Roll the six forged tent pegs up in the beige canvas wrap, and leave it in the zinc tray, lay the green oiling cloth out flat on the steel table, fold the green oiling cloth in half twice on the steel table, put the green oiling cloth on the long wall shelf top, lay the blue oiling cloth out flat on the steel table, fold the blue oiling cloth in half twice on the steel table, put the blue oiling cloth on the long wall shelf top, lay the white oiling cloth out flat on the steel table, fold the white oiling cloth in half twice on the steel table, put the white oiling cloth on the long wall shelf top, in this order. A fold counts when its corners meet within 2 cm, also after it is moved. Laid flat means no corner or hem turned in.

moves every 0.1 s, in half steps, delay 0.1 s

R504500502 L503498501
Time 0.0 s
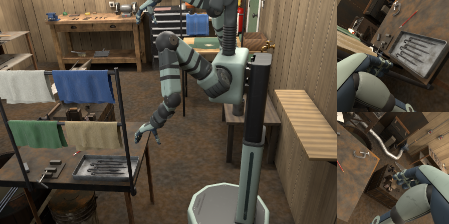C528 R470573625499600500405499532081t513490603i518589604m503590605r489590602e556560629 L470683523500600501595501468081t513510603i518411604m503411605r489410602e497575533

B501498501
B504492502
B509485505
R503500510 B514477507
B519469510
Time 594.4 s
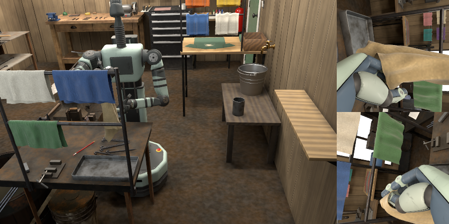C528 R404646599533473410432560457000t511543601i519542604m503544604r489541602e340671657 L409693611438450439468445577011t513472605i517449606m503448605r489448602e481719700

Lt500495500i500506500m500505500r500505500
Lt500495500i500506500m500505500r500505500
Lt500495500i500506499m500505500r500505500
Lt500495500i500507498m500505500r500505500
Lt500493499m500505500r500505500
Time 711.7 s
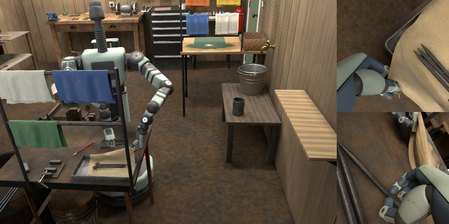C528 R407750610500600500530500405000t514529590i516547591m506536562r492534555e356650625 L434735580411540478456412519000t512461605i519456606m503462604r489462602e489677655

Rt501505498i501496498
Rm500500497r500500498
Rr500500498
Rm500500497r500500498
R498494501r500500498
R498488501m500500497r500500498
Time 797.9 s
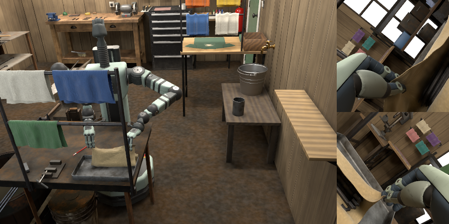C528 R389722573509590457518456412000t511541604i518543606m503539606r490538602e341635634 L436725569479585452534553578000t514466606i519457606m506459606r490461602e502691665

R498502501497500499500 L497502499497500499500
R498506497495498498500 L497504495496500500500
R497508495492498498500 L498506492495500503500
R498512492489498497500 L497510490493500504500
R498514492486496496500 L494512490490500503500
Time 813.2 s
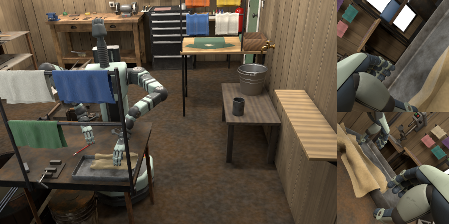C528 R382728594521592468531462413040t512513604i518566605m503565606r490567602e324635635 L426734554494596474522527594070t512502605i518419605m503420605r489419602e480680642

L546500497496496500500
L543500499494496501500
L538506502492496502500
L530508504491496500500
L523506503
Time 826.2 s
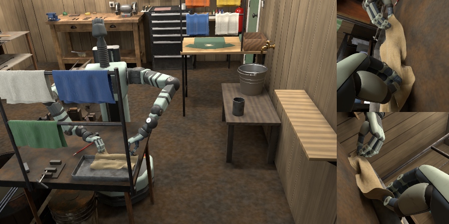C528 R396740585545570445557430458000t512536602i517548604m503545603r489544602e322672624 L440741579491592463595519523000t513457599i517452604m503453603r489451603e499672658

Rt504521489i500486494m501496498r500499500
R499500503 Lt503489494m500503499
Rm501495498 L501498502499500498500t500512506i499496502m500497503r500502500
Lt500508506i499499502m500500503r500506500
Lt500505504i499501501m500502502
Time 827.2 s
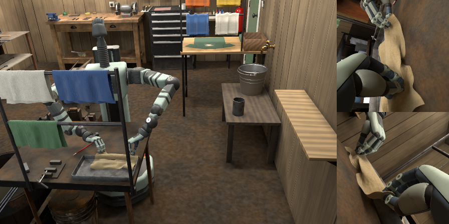C528 R396740585545571445558430457000t512538602i519546604m504546604r489543602e322671624 L440741579492592463596517523000t512463605i518456606m503459606r489461602e499672658

Lt501488496i499507498
Lt503477490i498512495m501506496
Lt504468484i497517492m502509495
Lt505470484i497518491
Lt505473485
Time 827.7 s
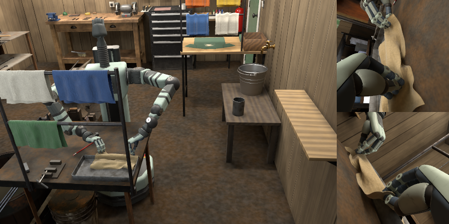C528 R396740585545571445558430457000t512538602i519546604m504546604r489543602e322671624 L440741579492592463596517523000t511456603i519458606m502461605r489461602e499672658

Lt505477487i497516492
Lt505480488i497514493m501504497
Lt505481489
hold
Lt504482489
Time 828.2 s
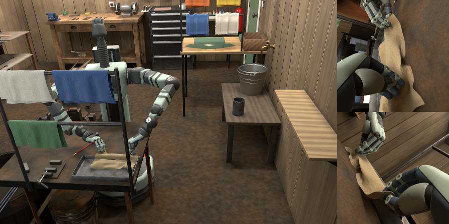C528 R396740585545571445558430457000t512538602i519546604m504546604r489543602e322671624 L440741579492592463596517523000t512450601i519459605m504467602r489461602e499672658

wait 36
Lt503486492i497514494m500500501
L499496503501500502500t503488494i497512495m500499501
L501494502503498505500t502495497i498509496m499496501r500498500
L500490500502498508500t500503501i496506498m499496502r500499500
L502490499502498508500t500514503i496499500m500491503r500495500
L503490501503496510500t501512504i498501500m499494504r500499500
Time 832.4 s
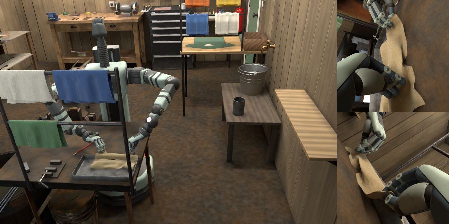C528 R396740585545571445558430457000t512538602i519546604m504546604r489543602e322671624 L440739579489593464595521524000t511451601i519458605m504466602r489460602e499672658

L504490502503496510500t501513503i499499500m499490504r500496500
L505490502503496510500t501510503i499500500m499491504r500499500
L504488500504496511500t501514503i500496500m499489503r500496500
L506488499504498511500t501512504i500497501r500499500
L508490498503498517500t500515504i501492502m498488505r500496500
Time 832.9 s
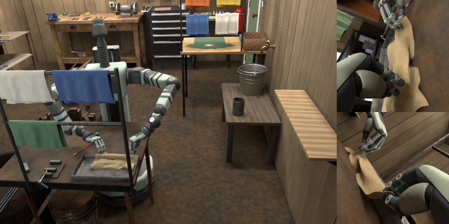C528 R396740585545571445558430457000t512538602i519546604m504546604r489543602e322671624 L441737579482592467592528528000t511453600i518458605m504467600r489456602e500673660

L512490498501498522500t500513503i501496501m498489506r501500500
L518490495501498527500t500516503i502491502m498487506r500497500
L520490491501498530500t499513503i502496501m498488506r500500501
L525492491500498532500t499516504i502490502m497486507r500497500
L526492492500498532500t498514504i502492502m497487508r501500500
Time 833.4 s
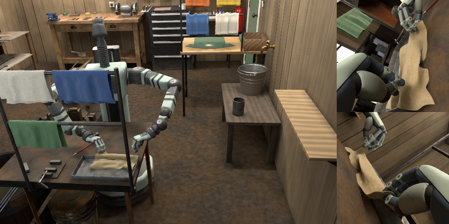C528 R396740585545571445558430457000t512538602i519546604m504546604r489543602e322671624 L446735577461586468582548530000t512455598i519459605m504467598r489453602e502680662

L524494493499498531500t498517504i502489502m497485507r500497500
L520498495498500529500t498521504i503489503m496483507r500494500
L518504499493500529500t497524503i503482503m496476508r500491500
L516508500492498530500t497527504i503483503m496474509r500491500
L514514501491498528500t498520502i500488501m498480504r500493500
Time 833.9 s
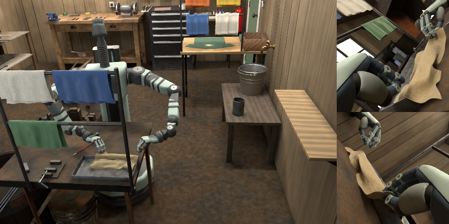C528 R396740585545571445558430457000t512538602i519546604m504546604r489543602e322671624 L451734575441573467567568530001t512467600i521451607m502456602r490447602e501689663

L513520502491498528500t500513501i499486499m499488501r500491500
L511522503491498526500t501507501i499490499m500491500
L509520504491498521500t501504501i498492498r500494500
L504512502494500515500t501501501i498497498
L501508502496500509500t501500501
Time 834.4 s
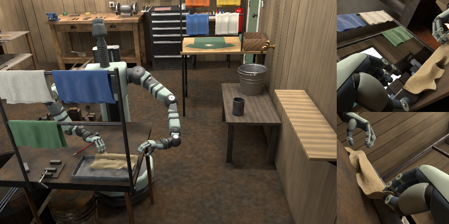C528 R396740585545571445558430457000t512538602i519546604m504546604r489543602e322671624 L454738575426554461548584525042t510488602i520434607m501434606r489434602e494705663

Lm501500500
L499500503t501500501
Lt501500501m501500500
Li499500500
Lt501499500m501501499
L497498502
L496498500t501498500i500501499m501501499r500501500
L495500498500502500500m501501500
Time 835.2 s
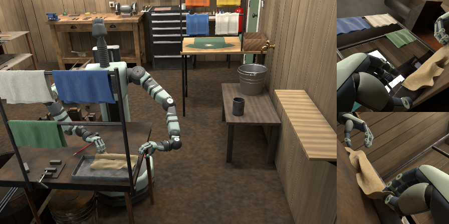C528 R396740585545571445558430457000t512538602i519546604m504546604r489543602e322671624 L455740575423550460545586523042t512488604i518433606m502434605r489433602e492709662

L492502498499504503500i500502499m501502500r500502500
L489504497499506503500t500497500i500502500m500501500
L489506497500506500500t500490499i500506499m500502499r500503500
L489502497498506501500t500498500i500502500m500502500
L487502498498506501500t500494500i500503500m500503500
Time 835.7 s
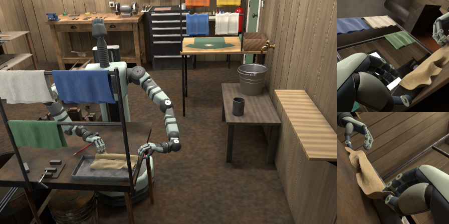C528 R396740585545571445558430457000t512538602i519546604m504546604r489543602e322671624 L453741574421549463545587521032t513481604i518438605m503436605r489436602e486711658

L486500496t500503501i500499501m500500501
L485500497500502500500m500500501
L484500500
L484498500t500501500m500501500
L484498500
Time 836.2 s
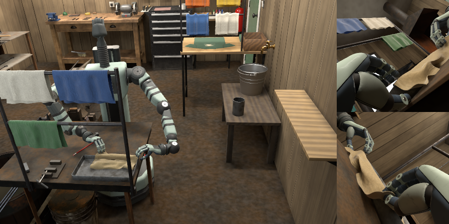C528 R396740585545571445558430457000t512538602i519546604m504546604r489543602e322671624 L450742573420548465544587519034t513483605i518438605m503437606r489437602e483711656

L485498502
L485498502
L486496503
L486496503
L489498504
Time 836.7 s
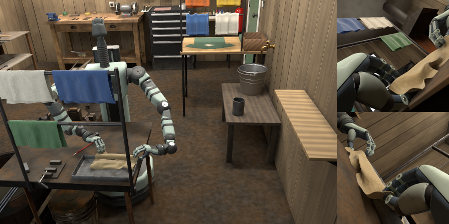C528 R396740585545571445558430457000t512538602i519546604m504546604r489543602e322671624 L446742573420548465544587519033t513483605i518438605m503438606r489437602e484711656

L491498505
L495498503
hold
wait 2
L498496504i500501500r500501500
Lm500501500r500502500
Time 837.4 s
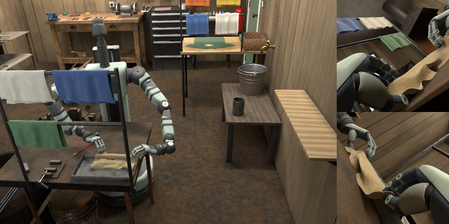C528 R396740585545571445558430457000t512538602i519546604m504546604r489543602e322671624 L444742573420548465544587520033t513483605i518438605m503438606r489437602e484711657

L499496507501500497500t500495499i500503499m500502499r500505500
L498496508t500498500i500502500m500502500r500502500
L498496508502500496500t500497500i500502500m500501500r500504500
L496496509502500496500t500491498i500505499m500503499r500504500
L499494510502500495500t500499500i500502500m500502500r500501500
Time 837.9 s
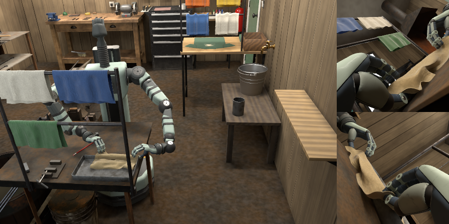C528 R396740585545571445558430457000t512538602i519546604m504546604r489543602e322671624 L444742574421550465546586520028t513481604i518440605m503440605r489441602e487710658

L499496510t500495499i500503499m500502499r500502500
L499496510501500497500t501487496i500507498m500504499r500503500
L498496508t502477492i499513496m500507498r500504500
L498494508t502479492i499512497m500507498r500503500
L499494507i500509498m500506499r500503500
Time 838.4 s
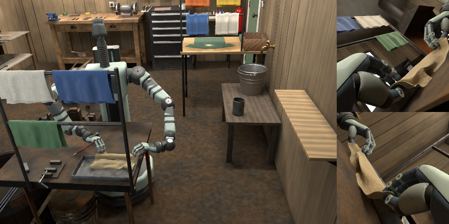C528 R396740585545571445558430457000t512538602i519546604m504546604r489543602e322671624 L444741576422553466548585521001t514462599i517451603m503447603r489446602e491707660

L499494507t502489495i500510497m500505499r500504500
L499496507t502488495m500506499r500504500
L499496507t501487494i499512496m501506498r500504500
L499496507m501506498
L499496507t502486493i499513495m500507498r500503500
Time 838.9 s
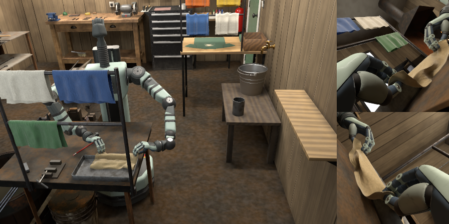C528 R396740585545571445558430457000t512538602i519546604m504546604r489543602e322671624 L444740577422553466548585521000t514461600i518450604m503449604r489451603e492707661

Li500513495m500507498
Lt502485493i500514495r500502500
L500496504t502484492m501507497
Li499514494r500502499
Li499515494m500508497
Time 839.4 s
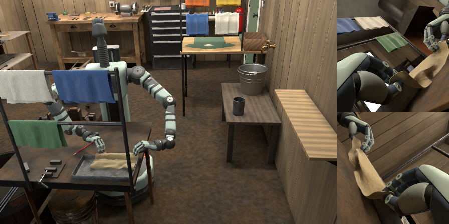C528 R396740585545571445558430457000t512538602i519546604m504546604r489543602e322671624 L445740578422553466548585521000t514462601i518451605m504450604r489453603e493706662

L499498503
Lt501483492r500501500
L502498503r500502500
Lt501482491
Li497515494m501508497
Lt501482491
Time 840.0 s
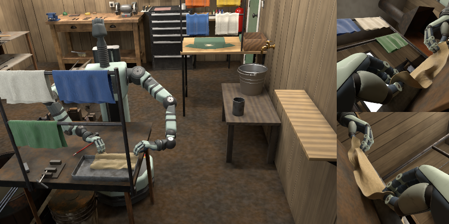C528 R396740585545571445558430457000t512538602i519546604m504546604r489543602e322671624 L445740578422553466548585521000t515462601i520451605m503451605r489455602e493706662

Li498516493
Lm500508496r501502500
Lt502481490m500509496
hold
hold
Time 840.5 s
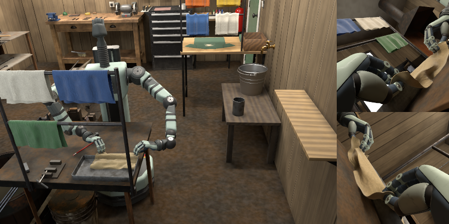C528 R396740585545571445558430457000t512538602i519546604m504546604r489543602e322671624 L445740578422553466548585521000t515462602i521451605m503451605r490456603e493706662

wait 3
R498498501502500499500 L498496501502498499500
R498496501504502500500 L499494503505496497500
R496492500509504500500 L499490503510494494500
R496490500513506499500 L499486503514492492500
R496488500517506497500 L501484502517490490500
R495488498521506497500 L501482502521488488500
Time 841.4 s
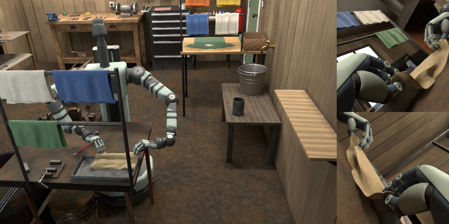C528 R396739585543575450556434450000t512538602i519546604m504546604r489543602e321666624 L445738578426559467551580531000t515462602i521451605m503451605r490457603e499699665

R494488497521508497500 L501482502523486487500e525462516
R495488496521508497500 L499482503523486487500
R495488496522508494500 L500484500523488492500
R494488494524510493500 L501484497523488496500
R493488492523510492500 L502486496526488497500
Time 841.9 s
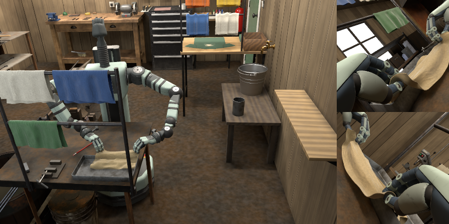C528 R395736584544582462549443434000t512538602i519546604m504546604r489543602e319657626 L446735578436572473553567553000t515462602i521452605m503451605r490457603e504690668

R493490492523508492500 L502486495527488499500
R493490492523508492500 L502484492525488500500
R495488491523510492500i497487495 L501484490525488500500
R495490491523510492500 L501484490527488499500
R495490491523510492500t504519490 L500486488527488499500
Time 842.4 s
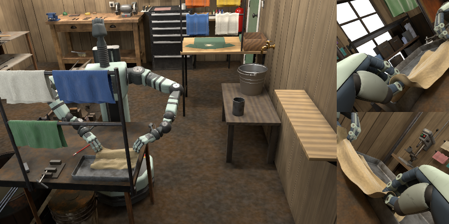C528 R394734582548584476539455419000t511539602i518546605m504546605r489543602e317652628 L446732576439578484547551572000t516462602i521452605m503451605r490457603e504685666

R492490491523510492500i499486494m500493497 L500486488525488500500
R494492490523510492500 L500486488525486500500
R494492490522512490500t506520490r500499500 L500486488524486502500
R494492490521514488500i501485493m500492496 L502488487523484503500
R494494490520514486500 L500488488521484504500
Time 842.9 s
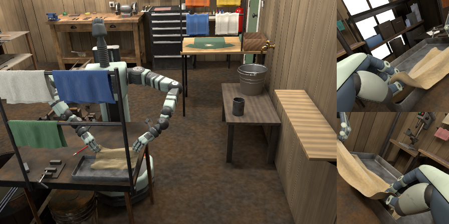C528 R393732579554583489527470408000t510539602i515547605m504546605r489542602e316650629 L446729573440580496537532587000t516462602i521452605m503452605r490457603e502681662

R492494491520514486500 L500486488521484504500
R492496491521514488500 L502488487521484504500
R494496490521514488500i502484493 L502488487523484503500
R494496490519512489500 L502488487520486503500e485498478
R495496491515510489500 L500490488516488505500
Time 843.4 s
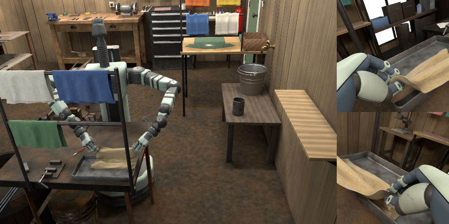C528 R393730576563578496513485402000t510539602i516547605m503547605r489542602e314650630 L446727571438578503525516596000t516462602i521452605m503452605r490457603e500679660

R497496495509508492500m501492496r500499500 L501494493511492503500
R496498498507506496500t504518490 L502494495507494501500
hold
hold
hold
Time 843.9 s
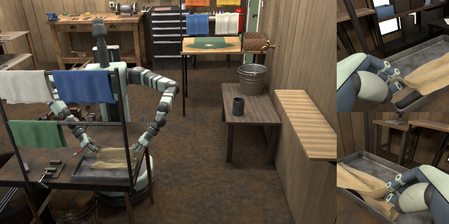C528 R392730575567574499506493400000t512542601i520545605m503546605r489541602e314651630 L445726569436577506518507598000t516462602i521452605m503452605r490457603e498678657

hold
R498498501502500499500 L499498498501500502500
R498496497503500501500 L499498494
R495494491505500502500 L498500488504498500500
R495492487510502501500 L497502483506498499500
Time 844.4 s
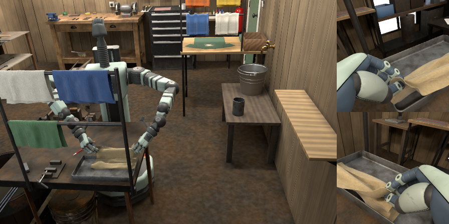C528 R392729573567574501506496400000t512542601i520545605m503546605r489541602e314650630 L445726567436576507517505598000t516462602i521452605m503452605r490457602e497678656

R493494483512502500500 L494504478508498498500
R494496481514502501500 L493506476511496499500
R491498480513504502500 L493508476510496497500
R491496480511504503500 L493510476507498496500
R492500482507504505500 L493510476506500494500
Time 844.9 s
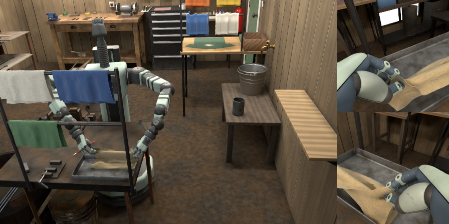C528 R391728568566574507503507400000t512542601i520545605m503546605r489541602e316649630 L444729561438577512515496599000t516462602i521452605m503452605r490457602e489677648

R492504482506502506500 L493510479506500494500
R493506483506502506500 L495512480505500493500
R493508483506502506500 L495514480505500493500
R492508482506502506500 L493512479503500494500
R491510480505502509500 L493510479503500494500
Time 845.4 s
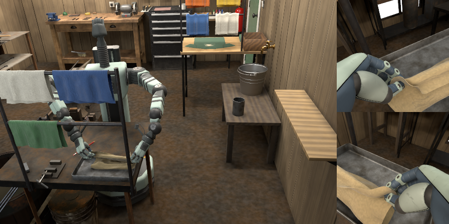C528 R390730564563577510500513401000t512542601i520545605m503546605r489541602e319650628 L442733555442580516515490598000t516462602i521452605m503452605r490457602e479676641

R493512479505500509500 L495512480504500491500
R494514481502498508500 L496510481501500490500
R493512483502498508500 L496508484502500492500i495516493
R492510486502500508500 L495506487501500493500
R494508490503500505500 L495500491500500496500
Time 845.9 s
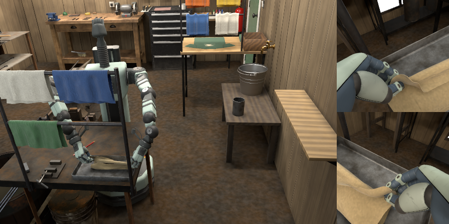C528 R388734558557581513499517401000t512542601i520545605m503546605r489541602e326653626 L441736549448583519515487598000t515462602i514451605m503455604r490458602e460679633

R494506494 L499500498501500497500
R496502498
hold
hold
hold
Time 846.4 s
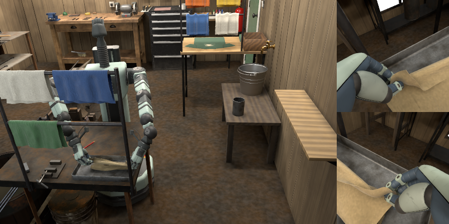C528 R388735557557581514499518402000t512542601i520545605m503546605r489541602e326654626 L440736548449584520515486598000t515461601i513451605m503455604r490458602e456680633

hold
hold
hold
hold
hold
